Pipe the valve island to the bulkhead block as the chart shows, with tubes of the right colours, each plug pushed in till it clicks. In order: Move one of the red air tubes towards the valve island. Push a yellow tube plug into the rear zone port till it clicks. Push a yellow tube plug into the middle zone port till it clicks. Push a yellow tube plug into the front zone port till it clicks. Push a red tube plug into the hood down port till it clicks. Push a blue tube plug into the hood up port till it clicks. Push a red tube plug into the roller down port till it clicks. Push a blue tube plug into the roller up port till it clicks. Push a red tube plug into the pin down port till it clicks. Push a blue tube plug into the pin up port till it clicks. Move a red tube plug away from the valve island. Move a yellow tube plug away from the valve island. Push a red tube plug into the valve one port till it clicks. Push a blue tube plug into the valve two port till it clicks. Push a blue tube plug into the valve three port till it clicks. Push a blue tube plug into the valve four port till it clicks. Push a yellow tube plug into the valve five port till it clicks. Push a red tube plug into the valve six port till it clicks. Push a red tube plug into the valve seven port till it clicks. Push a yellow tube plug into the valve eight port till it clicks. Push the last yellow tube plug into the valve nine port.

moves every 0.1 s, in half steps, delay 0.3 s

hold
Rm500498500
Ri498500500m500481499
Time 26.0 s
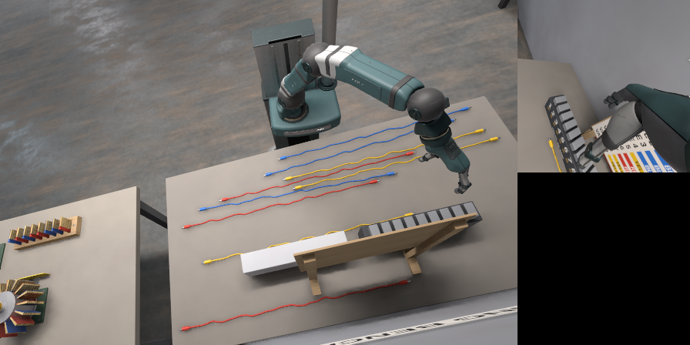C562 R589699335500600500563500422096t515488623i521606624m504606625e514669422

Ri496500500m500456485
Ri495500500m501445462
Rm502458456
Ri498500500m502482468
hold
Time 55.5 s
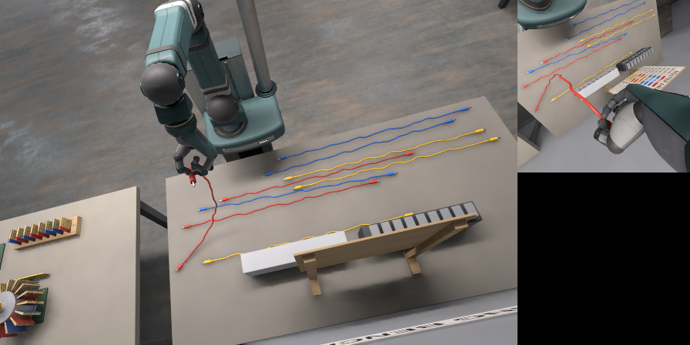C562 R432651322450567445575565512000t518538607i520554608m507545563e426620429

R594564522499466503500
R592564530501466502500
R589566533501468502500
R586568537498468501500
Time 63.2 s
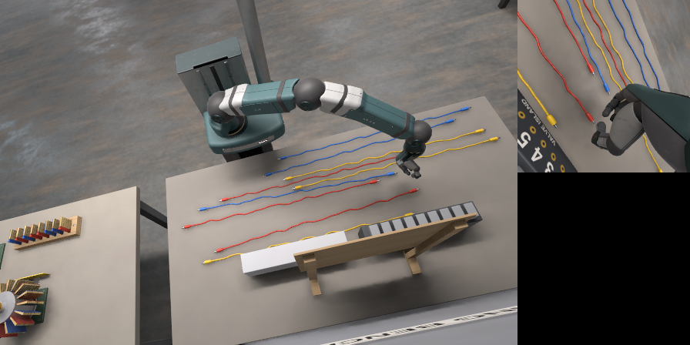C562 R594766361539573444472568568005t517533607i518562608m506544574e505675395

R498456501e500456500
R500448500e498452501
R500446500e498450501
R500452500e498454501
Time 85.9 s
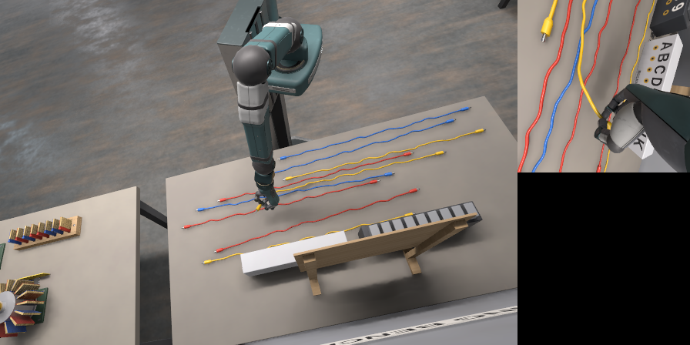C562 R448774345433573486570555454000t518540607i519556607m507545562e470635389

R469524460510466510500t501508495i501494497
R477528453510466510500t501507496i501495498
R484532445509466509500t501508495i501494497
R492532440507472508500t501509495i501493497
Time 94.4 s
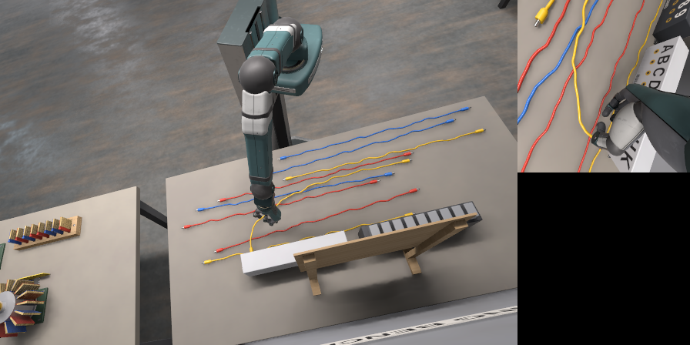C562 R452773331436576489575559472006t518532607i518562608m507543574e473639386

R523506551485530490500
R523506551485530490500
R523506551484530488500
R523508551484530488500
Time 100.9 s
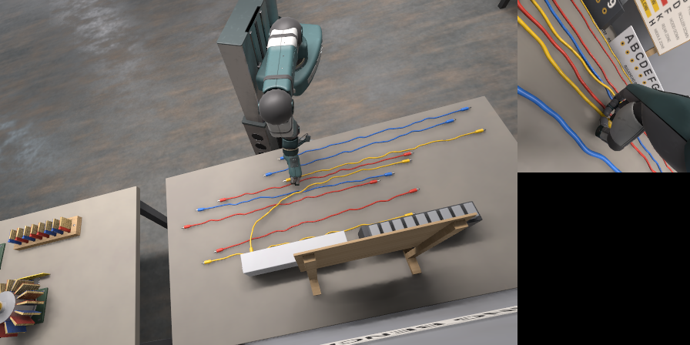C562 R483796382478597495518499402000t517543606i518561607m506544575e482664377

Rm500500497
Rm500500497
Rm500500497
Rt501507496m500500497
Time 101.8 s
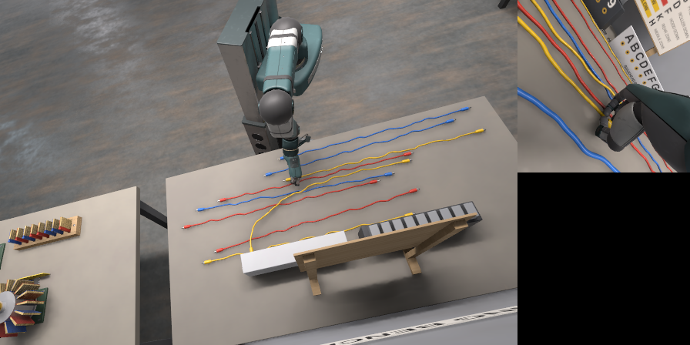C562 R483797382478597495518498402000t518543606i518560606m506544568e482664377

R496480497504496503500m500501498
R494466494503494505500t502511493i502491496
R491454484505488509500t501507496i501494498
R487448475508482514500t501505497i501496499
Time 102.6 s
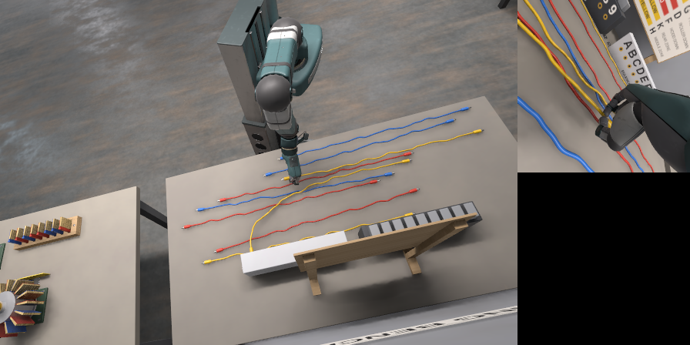C562 R481787379471596497527505404000t518543606i519560607m506545563e481650381

R469476460513472520500
R464482460513472520500
R462486459513470520500t501507496
R463490461513470520500
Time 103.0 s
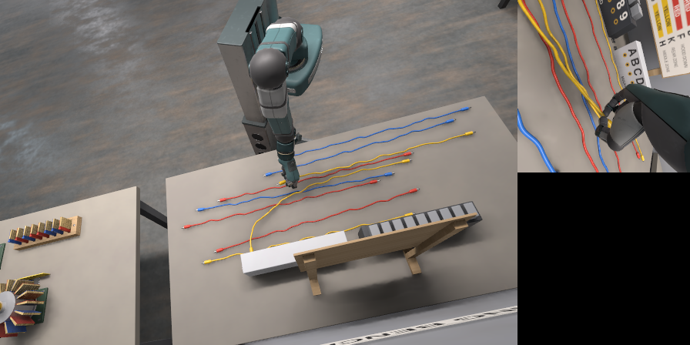C562 R475777371458591498544519412000t518543606i519560607m506545563e480635387

R463494461514470517500t501508495i501493497
R460498460514470517500t501509494i501492496
R460500460514468517500t502511493i502491496
R458502461515468515500t502512492i502490495
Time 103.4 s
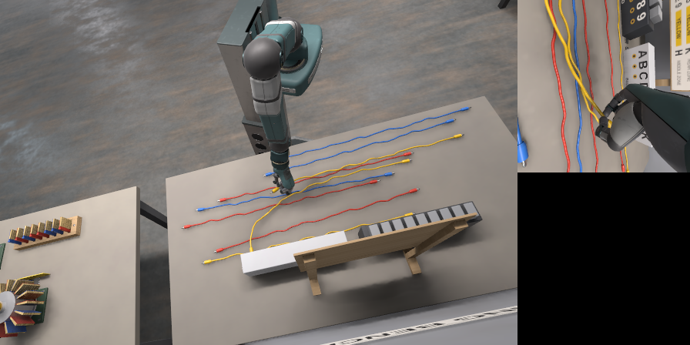C562 R467774362445584496558535426000t518543606i518560607m506545563e478631390

R460504460515468515500t502513491i502489494
R461504462514468513500
R464506463513468511500
R465506462513466511500
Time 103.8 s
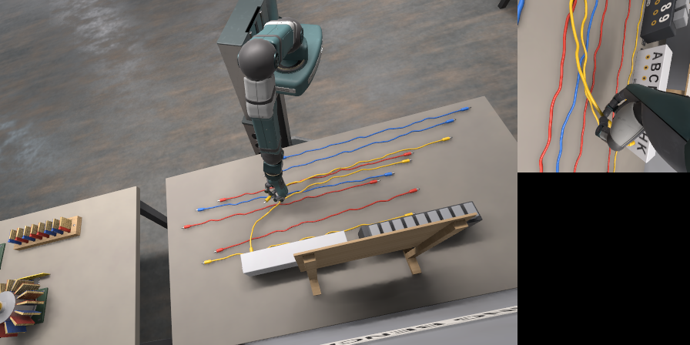C562 R458774353437577491568549446000t518544606i519559607m506545563e474632390

R467508461513466511500
R470512462512466509500
R473516460512466509500
R480520459511466508500
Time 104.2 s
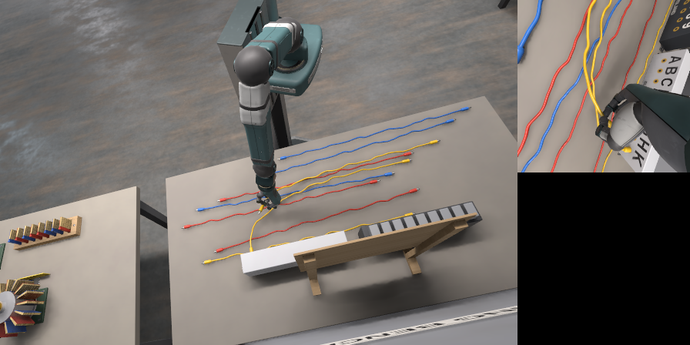C562 R450775345434573482574560470000t518544606i518559606m506545563e471635389

R486524453511464508500t502512492i502490495
R491528446510466506500t502513491i502489494
R500526441506476503500
R508522439503486501500
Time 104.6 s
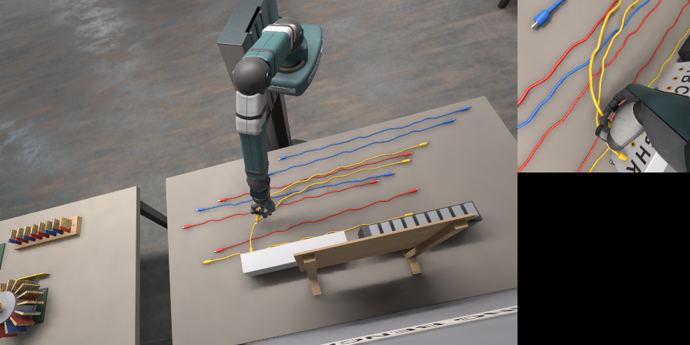C562 R444778335435570472574567495000t518544606i518559606m506545563e469642386

R510514447500492500500t502511493i502490496
R508508457t502512492i502489495
R508504468498498501500t502511493i502490496
R506502478t501507496i501494498
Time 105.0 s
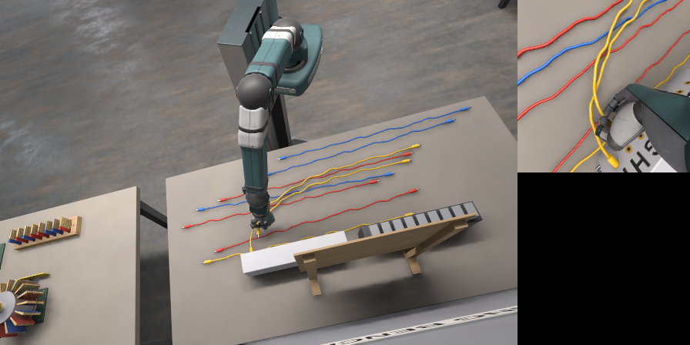C562 R444784323439570464572569513000t518544606i518559606m506545563e469653382

R503500489500498500500t501506497i501496499
hold
Ri501495498
hold
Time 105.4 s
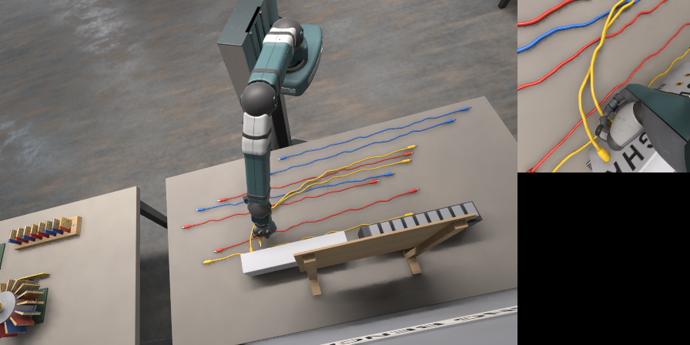C562 R445785315440570462571569514000t518544606i519559607m506545563e471658380

hold
R501498497502500499500
R502498495504498500500
R501498493508498498500
R501498493510498497500
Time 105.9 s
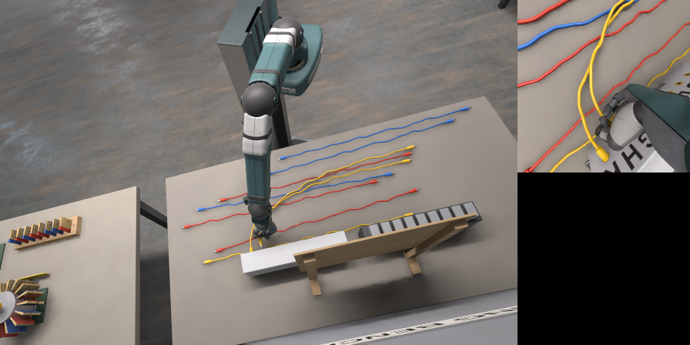C562 R446785315440570462571569514000t518543607i519559607m506545563e471658380

R501498493510498497500
R501498493508498498500
R501498493506498499500
R502498495
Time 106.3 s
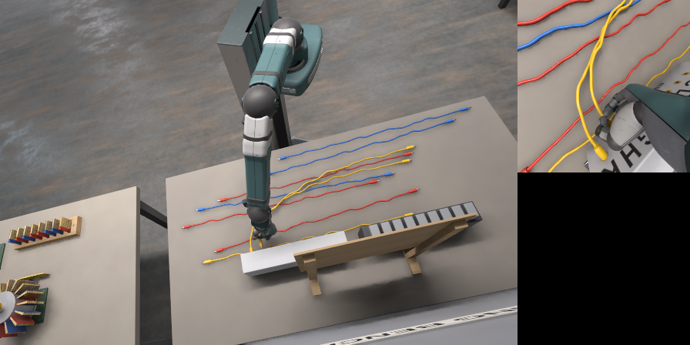C562 R446784314441573465572567519000t518543607i519559607m506545563e471660380

R502498495502500499500
R501500493
R501500493
R502500492
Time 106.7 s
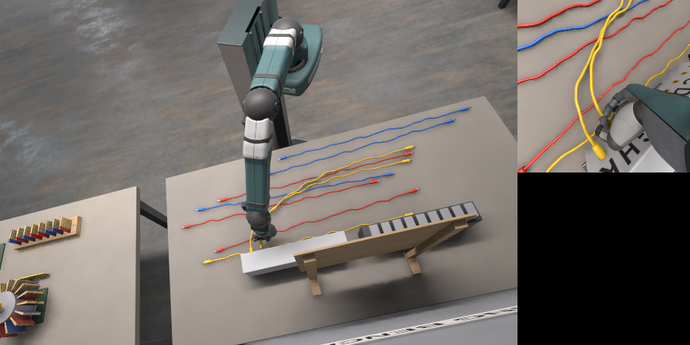C562 R446784312442575468572565523000t518543607i519559607m506545563e471662379

R502498492
R502500492
Rt501507495i501494497
Rt501509495i501493497
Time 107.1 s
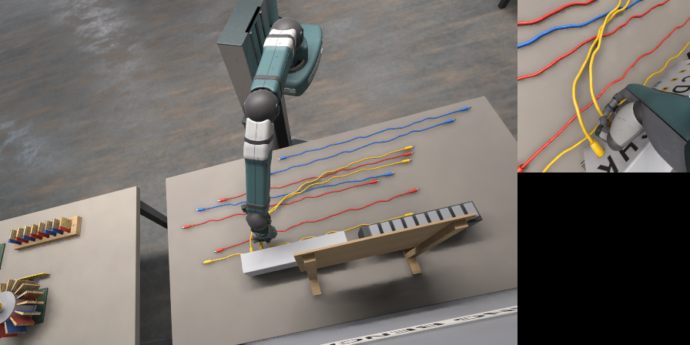C562 R446784311442575468572565523000t518543607i519559607m506545563e471664379

Rt501510494i501492496
Rt501511493i501490495
Rt502514490i502487493
R501498493t503518487i503484491
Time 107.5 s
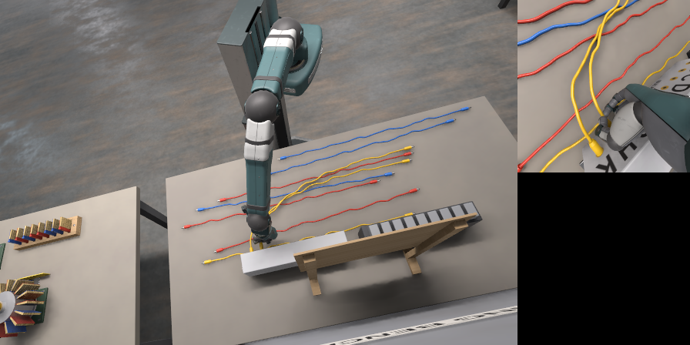C562 R447784310442575468572565523000t518544606i519559607m506545563e472664379

R502498487i503484490
R502498483t503518487
R502500483
R503498480
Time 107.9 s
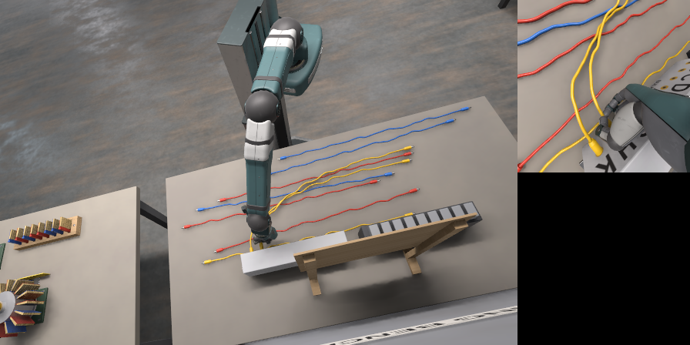C562 R447784310442575468572565523000t518544606i519559607m506545563e472665379

R504496477
R504496475
R506496474
hold
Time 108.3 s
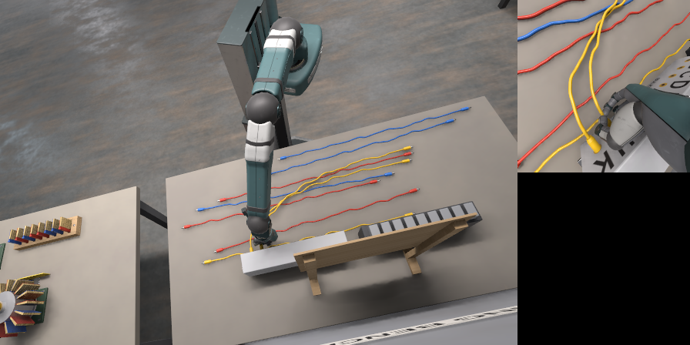C562 R447784308442575469573565523000t519545606i520559606m506545563e472667378

hold
R503498489
R502498499
R501500506500500500500
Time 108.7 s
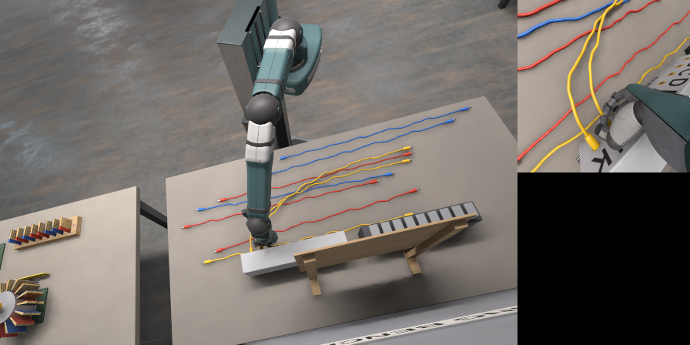C562 R447784307442576469573565523000t519544606i521559606m506545563e472668378

R500500512
R497498511
hold
R501500506
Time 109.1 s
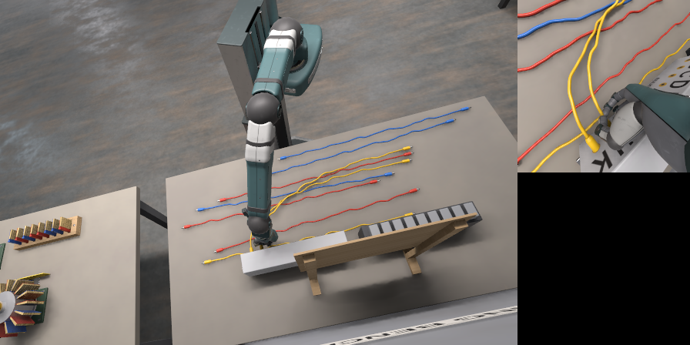C562 R447784308442575468572565523000t519544606i520559607m506545563e472666378

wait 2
Rt501511491i501488493m500500502
Rt499498497i499496498m500499507
Rt499489501i498502501m500499507
Rt499488501i498503501m500500506
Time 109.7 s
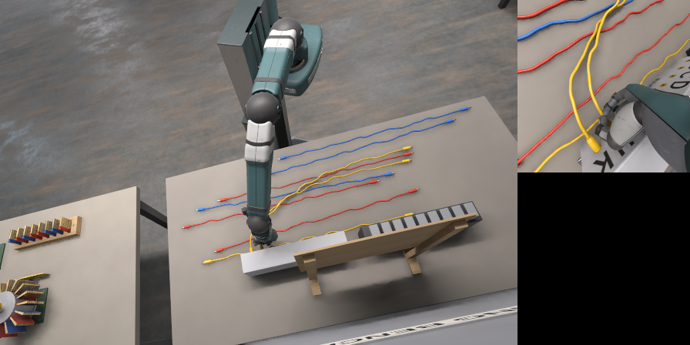C562 R447784308442575468572565523000t519544606i520559607m506545563e472665379

Rt499489501i498504501m500500506
Rt500495500i499502501m500499504
Rt500499500m500500502
R501498502t500501500i500499500m500500501
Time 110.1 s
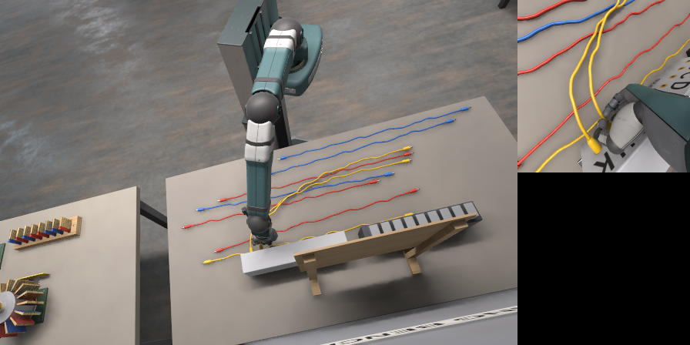C562 R447784309442575468572565523001t518536606i518560607m506544570e472665379

R506488506t500501500
R510478510500502500500
R506466515496510500500
R500462521493518499500
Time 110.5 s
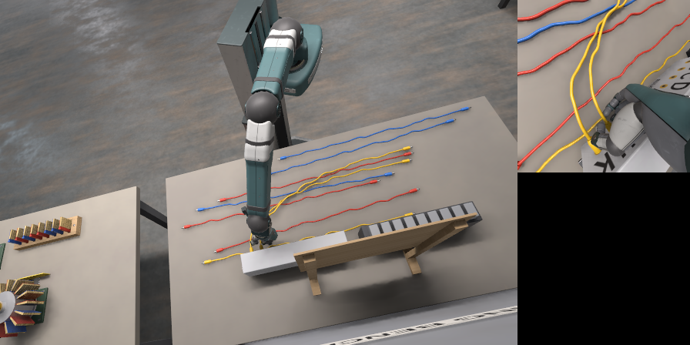C562 R447784309442575468572565523007t518531607i518563608m507543574e472665379

R486466521492526498500
R477474520489534497500
R470482516489536497500
R467486514489536497500
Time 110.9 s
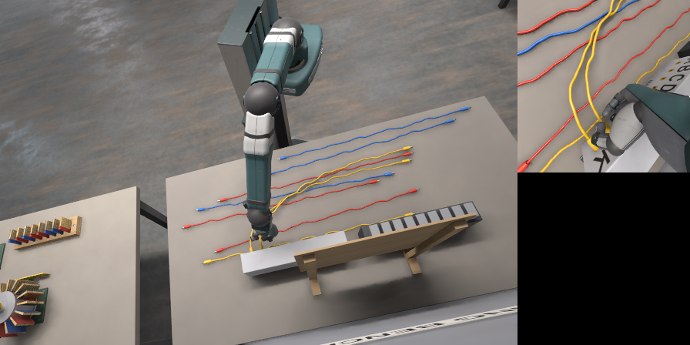C562 R448777312440574470574566516006t518532606i518562608m507543574e472656380

R464492509489536497500
R462496502488536495500
R461500496486534496500
R463502495486534496500
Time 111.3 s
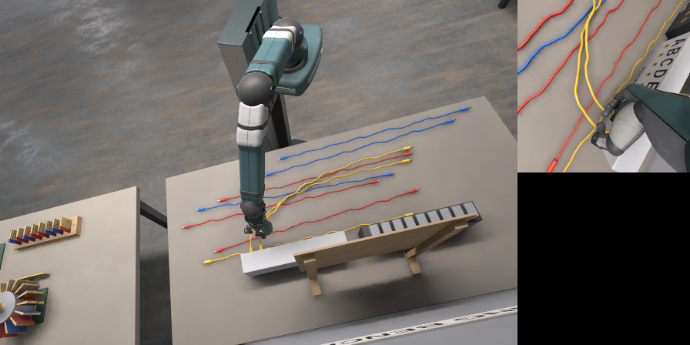C562 R442773316435574480576564491006t518532606i518562608m507543574e469650383

R462502493488534495500
R463502491487534493500
R461504492485534494500
R461504492485534494500
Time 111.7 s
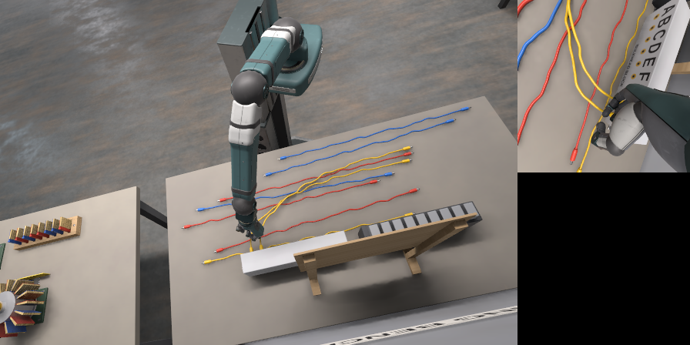C562 R434773316434574491572560466006t518532606i518562608m507543574e465650384

R462504489485534494500
R461504487485534493500
R461506487485534493500
R462506489485532493500
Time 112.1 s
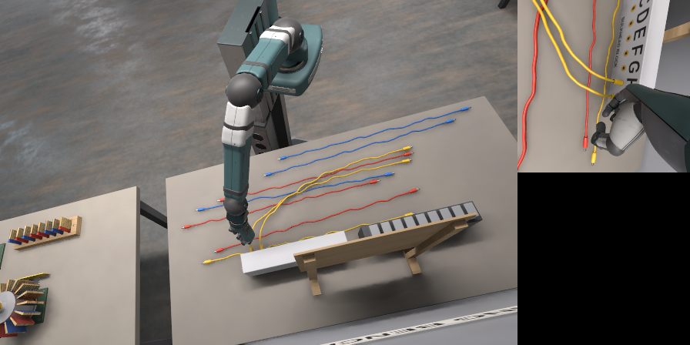C562 R425774315436577500563552442006t518532606i518562608m507543574e461652385

R461506487485532493500
R460506485485532493500
R461508487482532492500
R463506486482532492500
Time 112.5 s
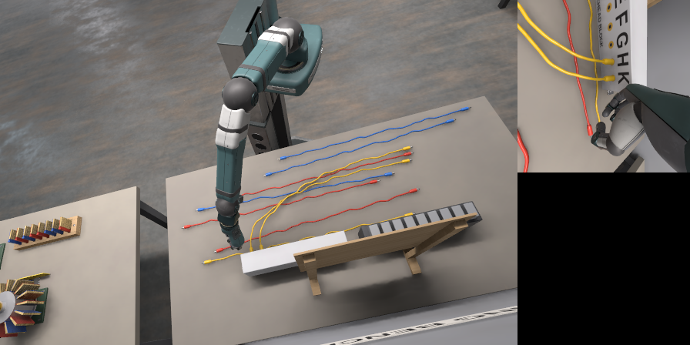C562 R417775313441581507548542423006t518532606i518562608m507543574e457656385

R461508487482532492500
R460508485482532492500
R460508485481532490500
R459508484481530490500
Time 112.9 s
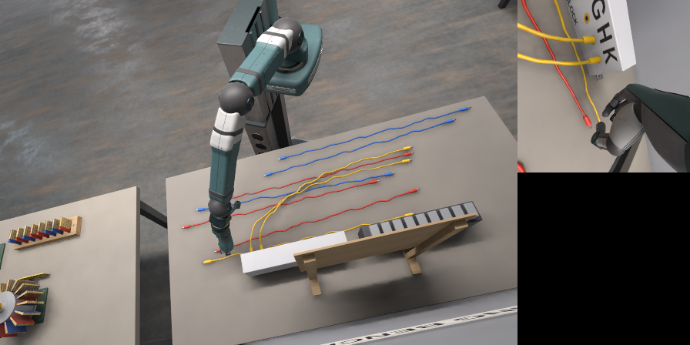C562 R409777310449585511529529409006t518532606i518562608m507543574e453661386

R462510484481530490500
R462508484481528490500
R465506487484524491500
R472506490487520493500
